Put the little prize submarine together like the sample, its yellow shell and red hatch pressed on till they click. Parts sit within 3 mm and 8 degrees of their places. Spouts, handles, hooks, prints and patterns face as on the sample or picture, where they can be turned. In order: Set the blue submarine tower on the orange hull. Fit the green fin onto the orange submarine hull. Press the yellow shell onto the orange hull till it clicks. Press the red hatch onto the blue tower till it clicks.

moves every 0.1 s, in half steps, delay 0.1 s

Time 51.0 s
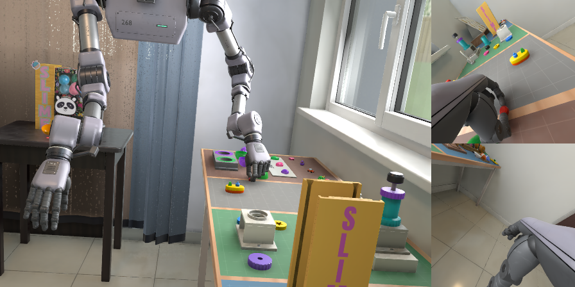C514 R411615486500600500507500400096t515488623i526605624m505606625r484606622l460602603e402539586 L542616602500600500467500594005t515469608i522442610m505455565r488459558l473462553e526522691

L494472485500490500500
L487466467500482500500t501497499i500502499r500499500l500499500
L475468441497474499500m500501501r500500501l500500501
L467472421499468498500m500501502
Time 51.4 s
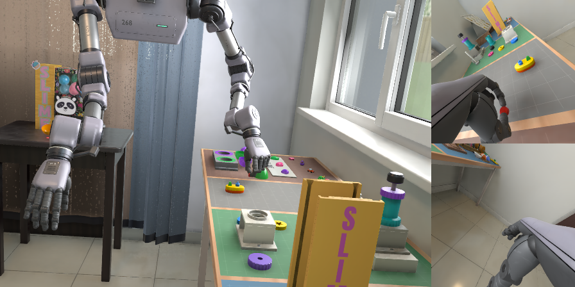C514 R411615486500600500507500400096t515488623i526605624m505606625r484606622l460602603e402539586 L540610597500600500458500591005t515469608i522442610m505455565r488458558l472461552e526522691

L462474414500466500500m500501502r500501502l500500502
L461476412500466500500m500500502
L463478411499466498500
L467488423499468498500
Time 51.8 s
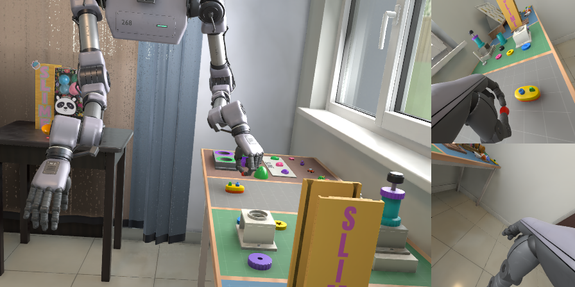C514 R411615486500600500507500400096t515488623i526605624m505606625r484606622l460602603e402539586 L532605579501600500436501577005t515469608i522442610m505456567r488459560l473461554e507539679

L477504442500474500500
L487514467500484500500
L496516489499492498500
L499512498
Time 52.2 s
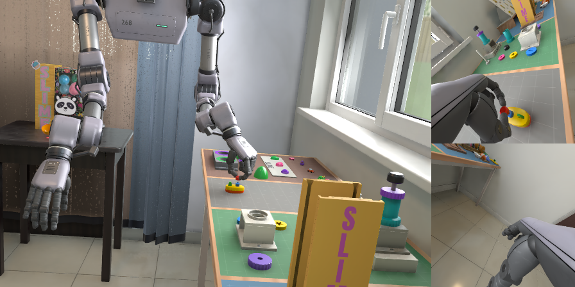C514 R411615486500600500507500400096t515488623i526605624m505606625r484606622l460602603e402539586 L528606568501600499424501566005t515469608i522442610m505456568r488459560l473461554e493548664

hold
L500502500
hold
hold
hold
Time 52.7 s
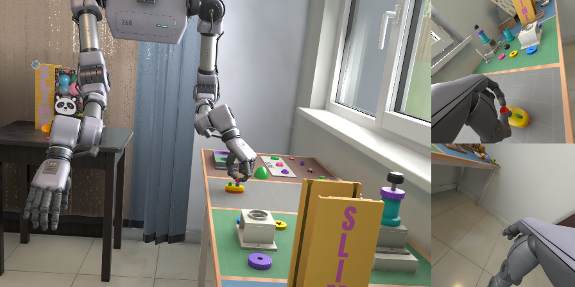C514 R411615486500600500507500400096t515488623i526605624m505606625r484606622l460602603e402539586 L528607568502600499424502565005t515469608i522442610m505456568r488459560l473461554e492548663

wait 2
L502498499499500503500
L502498499495500504500
L502500499
L500504500
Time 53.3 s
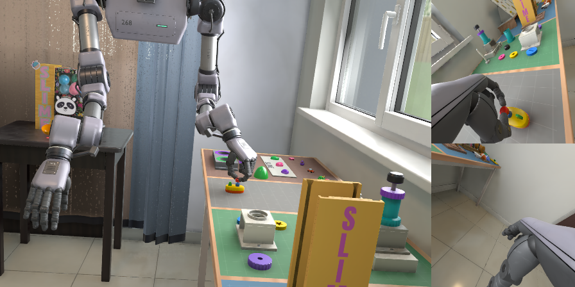C514 R411615486500600500507500400096t515488623i526605624m505606625r484606622l460602603e402539586 L528607568500600497424502565005t515469608i522442610m505456568r488459560l473461554e493548664

L500504500
L500504500
hold
L500502500
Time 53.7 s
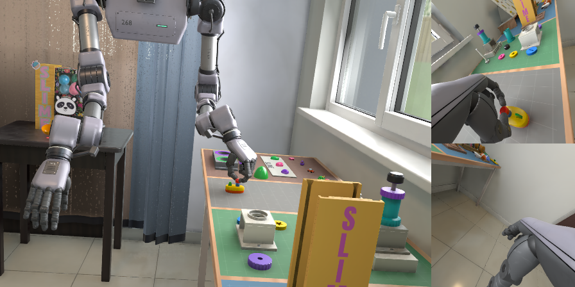C514 R411615486500600500507500400096t515488623i526605624m505606625r484606622l460602603e402539586 L528608568500600497424502565005t515469608i522442610m505456568r488459560l473461554e493548664

hold
hold
hold
L500502500t500499499i500501499
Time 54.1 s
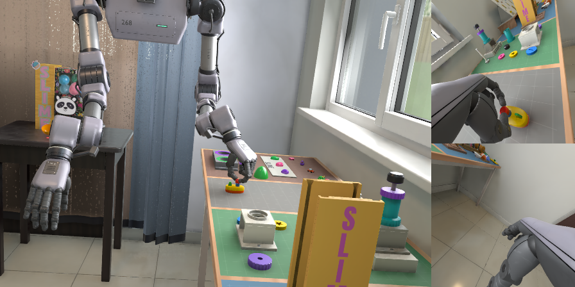C514 R411615486500600500507500400096t515488623i526605624m505606625r484606622l460602603e402539586 L528608568500600497424502565005t515469608i522442610m505456568r488459560l473461554e493548664

L500504500t499500500i500501500
Lt500501500i500499500
L500502500
Lt500502500i500498500
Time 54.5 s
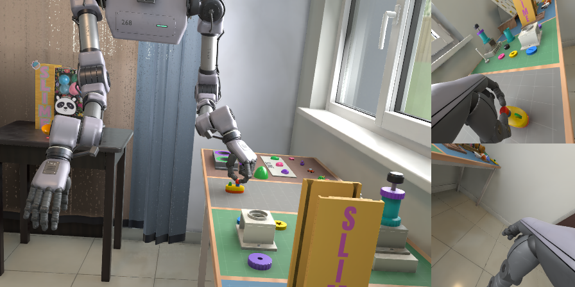C514 R411615486500600500507500400096t515488623i526605624m505606625r484606622l460602603e402539586 L528608568500600497424502565006t515470608i522441610m505456568r488459560l473461554e493548664

Lt500502500i500498500
Lt500505500i500495500
Lt500503500i500495500m500500502r500500502l500501501
L500496500t500501500m500501504r500501504l500501503
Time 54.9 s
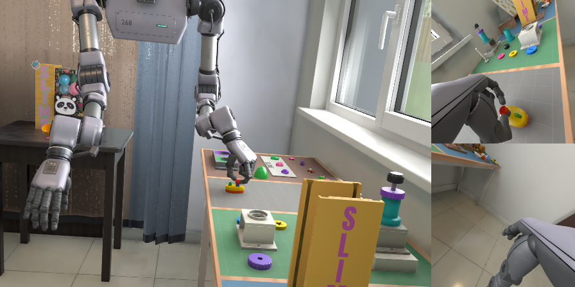C514 R411615486500600500507500400096t515488623i526605624m505606625r484606622l460602603e402539586 L528609568500600497424502565012t515473608i522437610m505456568r488459560l473461555e493548664

L500490500t501498500i500502500m500501506r500501506l500501505
L500488500504500500500t501495500i500505500l500501504
L500490500506500500500t500495500r500500502
L500492500i500505500
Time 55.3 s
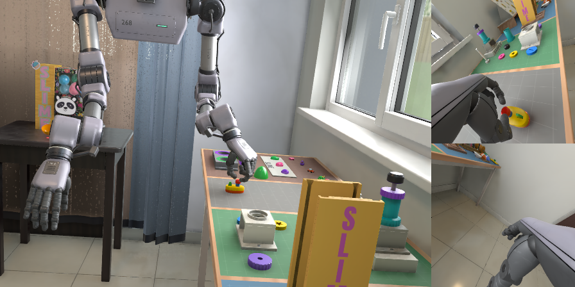C514 R411615486500600500507500400096t515488623i526605624m505606625r484606622l460602603e402539586 L528607568500600499424500565007t516470608i522439610m505457574r489460566l473462559e493548664

Lt500498500i500505500
L501498502t500498500
Lt500497500
Lt500496500
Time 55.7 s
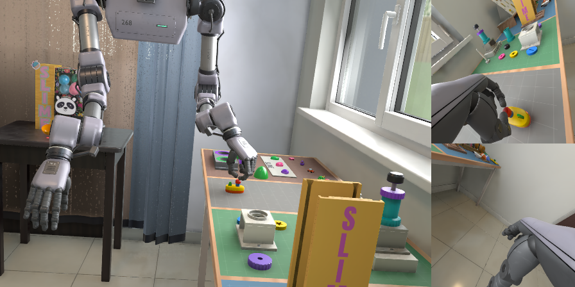C514 R411615486500600500507500400096t515488623i526605624m505606625r484606622l460602603e402539586 L528606568500600500424500565002t515467608i522444610m505457574r489460566l473463560e493548664

L500502500t500496500
L500504500t500499499i500502499l500500499
L500504500t501498499i500504498m500500497r500500497l500500498
L500506500t500499500i500500501m500499500r500499500l500499500
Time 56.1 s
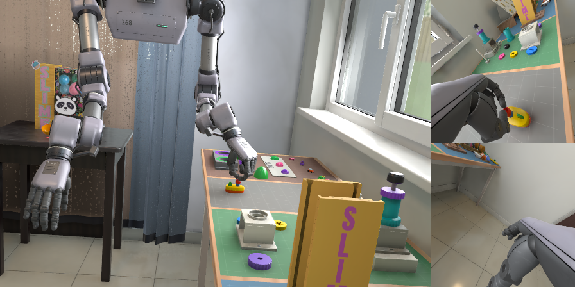C514 R411615486500600500507500400096t515488623i526605624m505606625r484606622l460602603e402539586 L528606568500600500424500565000t515464608i522446609m505457574r489460566l473463559e493548664

L500508500i500501500r500499500l500500501
L501508502i500498501m500500502r500500502
L500510504t499500501
L500512504i500498501
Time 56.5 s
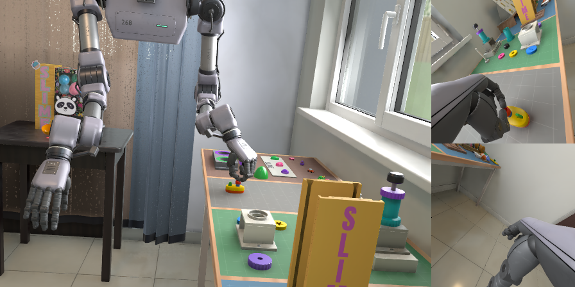C514 R411615486500600500507500400096t515488623i526605624m505606625r484606622l460602603e402539586 L528607568500600500424500565000t516462607i521446609m505456574r489460566l473462560e493548663

L500514504t499500502i500498501
L498518507i500497501
L499520509t499502502i500499501
L499522509t500500501i500502500m500500499r500500499l500500499
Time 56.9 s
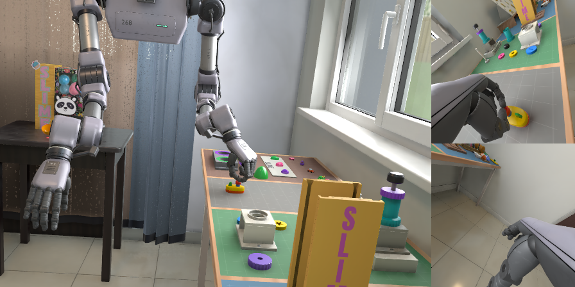C514 R411615486500600500507500400096t515488623i526605624m505606625r484606622l460602603e402539586 L528608568500600499424501565000t516461606i522445608m505457574r489460566l473462560e493548664

L499522509t500499501i500503500m500500497r500500497l500500497
hold
Lm500500497r500500497l500500497
Lm500500497r500500497l500500498
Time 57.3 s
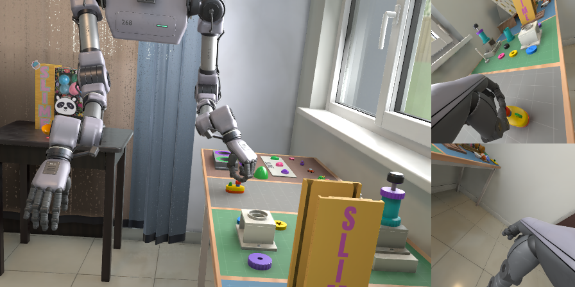C514 R411615486500600500507500400096t515488623i526605624m505606625r484606622l460602603e402539586 L528608568500600499424501565000t516460605i521448606m505457572r489460564l473462557e493548664

hold
Lt500499502i500501501m500500497r500500497l500500498
L497514508t500498501i500502500m500500497
L498508505i500503500m500500497r500499497l500499498
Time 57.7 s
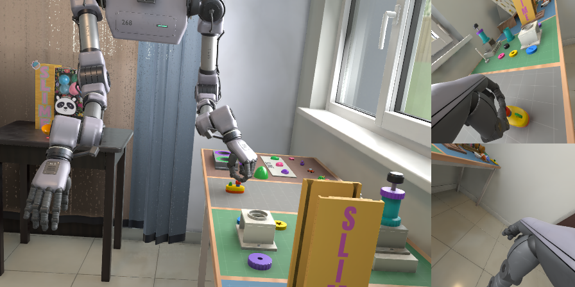C514 R411615486500600500507500400096t515488623i526605624m505606625r484606622l460602603e402539586 L528608568500600499424501565000t516460605i521448606m505456568r489460560l473462554e493548664

L499500503m500500497l500499498
L500492500i500502500
L499490498t500502501i500498501m500500501r500501501l500500501
L499490498t500509502i501491502m500500506r500501505l500501505
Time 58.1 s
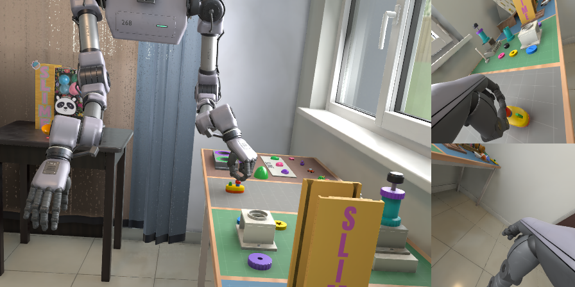C514 R411615486500600500507500400096t515488623i526605624m505606625r484606622l460602603e402539586 L528607568500600500424500565000t516460606i521449607m505456565r488459558l473462552e493548664

L499492498t499513503i501486502m500500506r500501508l500500506
L500498500m500500506l500501505
L500502500t500506501m500500504l500500503
L500506500t500502500m500500503
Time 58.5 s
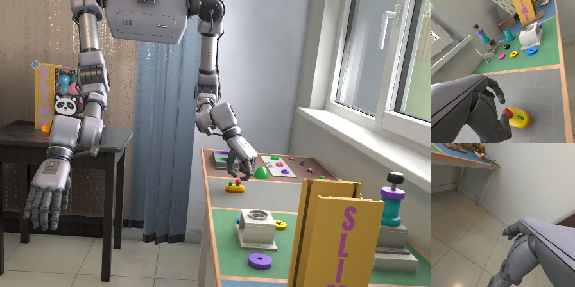C514 R411615486500600500507500400096t515488623i526605624m505606625r484606622l460602603e402539586 L528606568500600500424500565011t515472609i523435609m505457572r489460566l473463559e493548663

L503512501
L503518501
L503514501
L500510500t500497499i500501500
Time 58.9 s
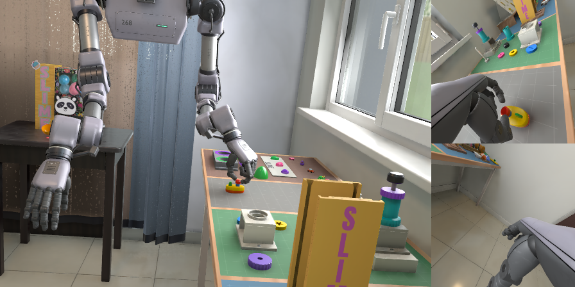C514 R411615486500600500507500400096t515488623i526605624m505606625r484606622l460602603e402539586 L528609568500600500424500565012t515473609i523434609m505457574r489460566l473462560e493548663

Lt500494499i499505500
L500504500t500495500
L500502500i499505500
Lt500503500i500501500
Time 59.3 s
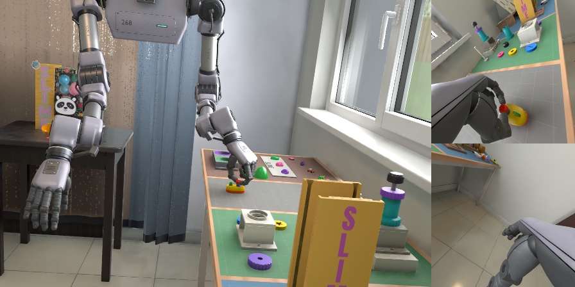C514 R411615486500600500507500400096t515488623i526605624m505606625r484606622l460602603e402539586 L528610568500600500424500565006t515468608i522438609m505457574r489460566l473462560e493548663

Lt501500499i500502499m500500499r500500499l500500499
Lt501497498i500504498m500500497r500500497l500500497
Lt501494498i500505498
Lm500500497r500500497l500500497
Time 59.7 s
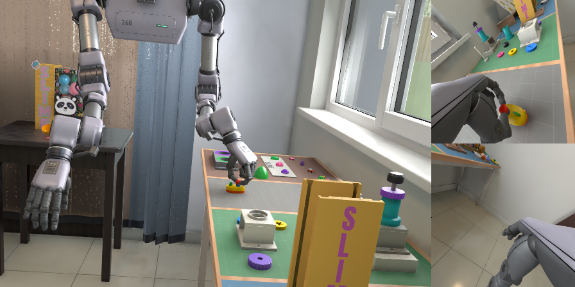C514 R411615486500600500507500400096t515488623i526605624m505606625r484606622l460602603e402539586 L528610568500600500424500565006t516469608i522440609m505457572r489460564l473462558e493548663

L500498500t501493498i500506498m500500497r500500497l500500498
Lm500500497l500500498
L500496500m500500497r500500497l500500498
L500494500m500500497l500499498
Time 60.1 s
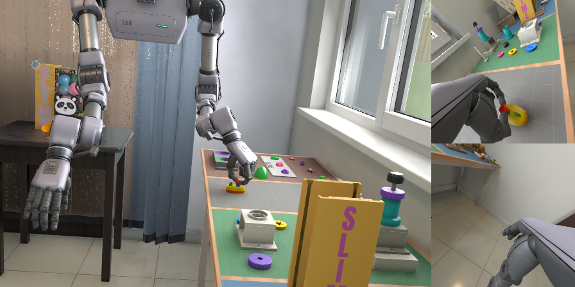C514 R411615486500600500507500400096t515488623i526605624m505606625r484606622l460602603e402539586 L528609568500600500424500565004t515468608i522441609m505457568r489460561l473462555e493548663

Lm500500497r500499497l500499498
hold
Lm500500497r500499498l500499498
hold
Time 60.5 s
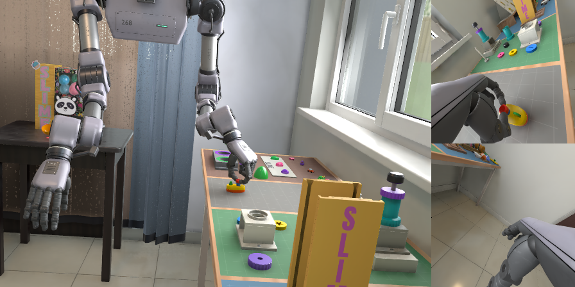C514 R411615486500600500507500400096t515488623i526605624m505606625r484606622l460602603e402539586 L528609568500600500424500565004t515468608i522441610m505457565r488459557l473461553e493548663

hold
Lm500498499r500498499l500499499
L500502500t501495498i500505498m500499500r500499499
Lt500498499i500502499r500501500
L500502500t500501500i500499500m500501501l500501501
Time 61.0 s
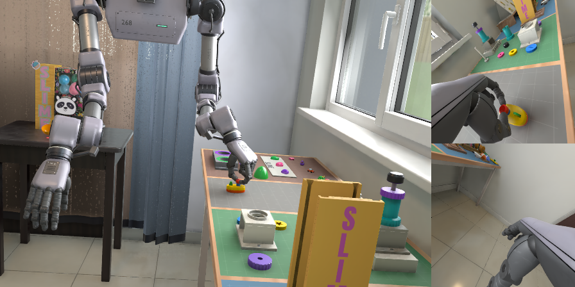C514 R411615486500600500507500400096t515488623i526605624m505606625r484606622l460602603e402539586 L528609568500600500424500565005t515468608i522441610m505455563r488458556l472460551e493548663

Lm500501500
Lt500501500i500499500
Lt500501500i500499500
Lt500503500i500497500
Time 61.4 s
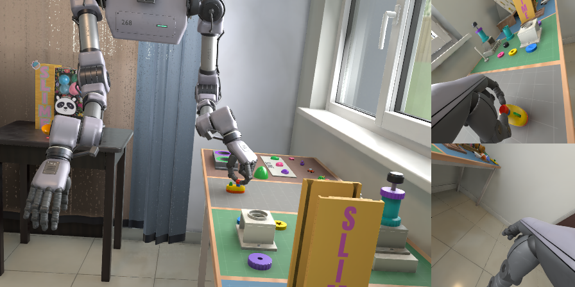C514 R411615486500600500507500400096t515488623i526605624m505606625r484606622l460602603e402539586 L528609568500600500424500565007t515470608i522439610m505456563r488459556l472461552e493548663

Lt500504500i500495500m500501503r500500503l500501502
Lm500500506r500501505l500501504
Lm500500508r500500507l500501505
Lt501500500m500500506r500501506l500501505
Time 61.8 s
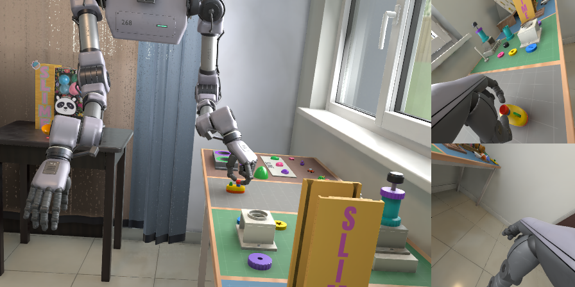C514 R411615486500600500507500400096t515488623i526605624m505606625r484606622l460602603e402539586 L528609568500600500424500565013t515473608i523434610m505457568r489460560l473462555e493548663

Lm500500505r500500504
Lr500500502l500500502
Lr500500501
Lr500500501l500500501
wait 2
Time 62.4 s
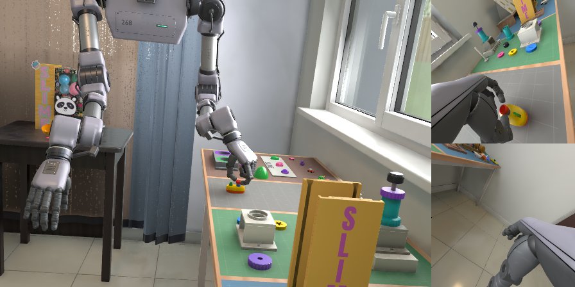C514 R411615486500600500507500400096t515488623i526605624m505606625r484606622l460602603e402539586 L528609568500600500424500565013t516473608i523434610m505457574r489460566l473462559e493548663

L500494500
L500484500
L500470500
L498458501
L490442508
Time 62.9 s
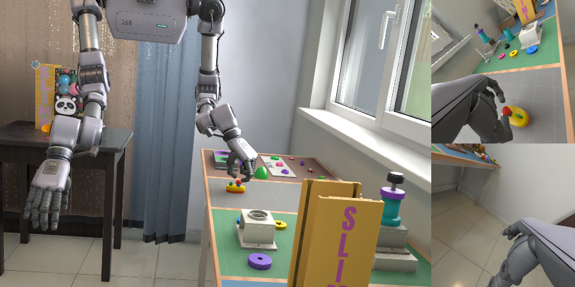C514 R411615486500600500507500400096t515488623i526605624m505606625r484606622l460602603e402539586 L528606568500600500424500565013t516473608i523434610m505457574r489460566l473462560e493548664

L481432516
L471438524
L466450528
L471466524
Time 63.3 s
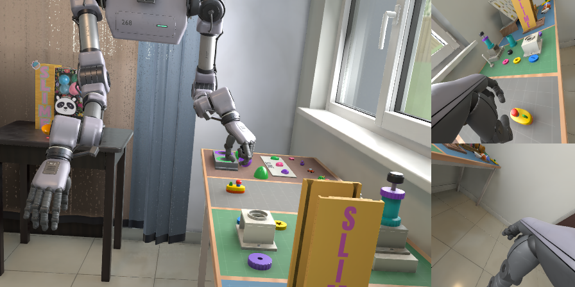C514 R411615486500600500507500400096t515488623i526605624m505606625r484606622l460602603e402539586 L524592571500600500424500565013t516473608i523434610m505457574r489460566l473462560e488547667

L479478519
L490488508
hold
hold
